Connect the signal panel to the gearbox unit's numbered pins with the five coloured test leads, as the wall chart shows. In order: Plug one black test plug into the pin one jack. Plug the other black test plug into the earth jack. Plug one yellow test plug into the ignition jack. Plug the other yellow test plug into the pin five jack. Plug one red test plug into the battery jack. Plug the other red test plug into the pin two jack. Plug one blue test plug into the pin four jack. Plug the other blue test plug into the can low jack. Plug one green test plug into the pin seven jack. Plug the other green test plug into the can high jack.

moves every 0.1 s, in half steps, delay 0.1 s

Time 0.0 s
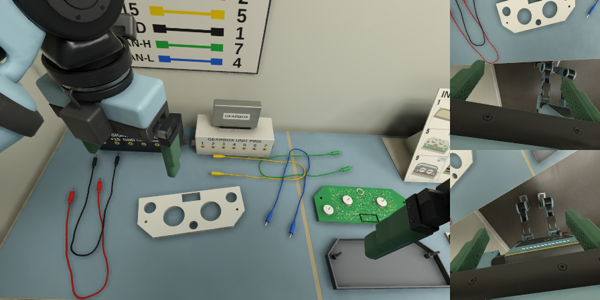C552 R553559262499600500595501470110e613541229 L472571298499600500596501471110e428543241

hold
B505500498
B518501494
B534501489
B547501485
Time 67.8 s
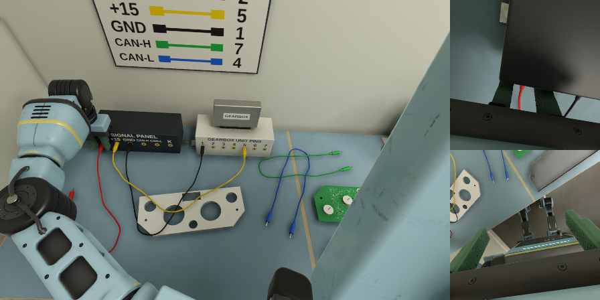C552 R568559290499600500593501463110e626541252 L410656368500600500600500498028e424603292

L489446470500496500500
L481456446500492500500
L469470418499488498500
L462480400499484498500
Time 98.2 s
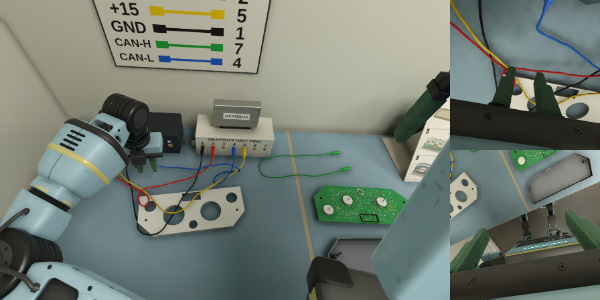C552 R578559300499600500598501479110e641541273 L454646340500600500599500514028e430599268

B525467538
B523469535
B520473531
B517477527
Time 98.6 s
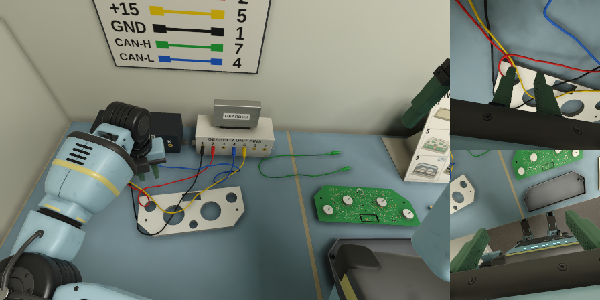C552 R584559309499600500600501490110e649541289 L456646335500600500597500525028e440599260

B514481521
B510487515
B505493508
hold
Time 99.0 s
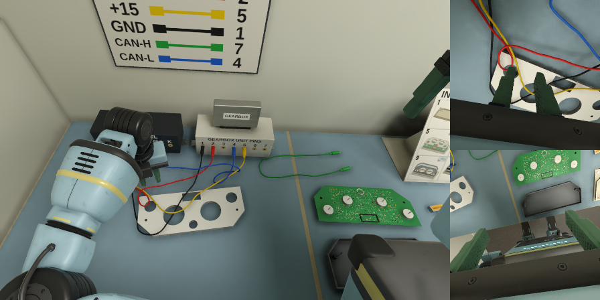C552 R587559315499600500600501497110e653541299 L458646332500600500595500532028e447599256

hold
hold
hold
hold
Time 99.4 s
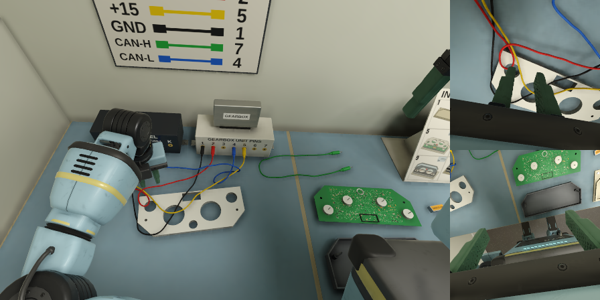C552 R586559314499600500600501497110e653541299 L457646331500600500595500532028e447599255

L533500510500510500500
L569500520500522500500
L602500529500532500500
L621500535500538500500
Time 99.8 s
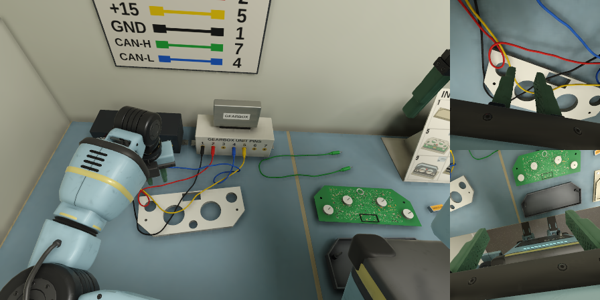C552 R586559314499600500600501497110e653541299 L462646333500600500596500527028e448598259

L630500536500542500500
L628500534500542500500e530488583
L627500535500540500500e539482589
L628498537502540499500
